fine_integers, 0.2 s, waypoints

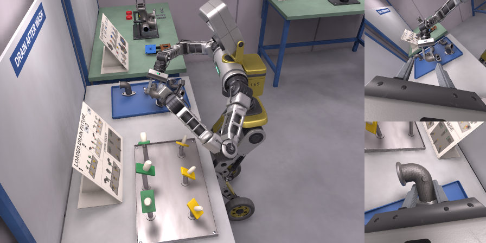R 459 -64 149, 37 64 -67, 91 -12 39, 38. L 390 163 309, 13 -95 -29, -67 14 -73, 56. Base. Camera 435 1419 1176, -7 -76 -64, -99 12 -3
45858,-6436,14875,-18758,-19457,-11659,3842,38954,16261,30921,9215,-20952,16264,5567,0,0,0

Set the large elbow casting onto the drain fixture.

44610,-5145,15626,-16580,-20428,-12021,2835,39081,14183,29541,7111,-21830,15942,5567,-1,0,-2
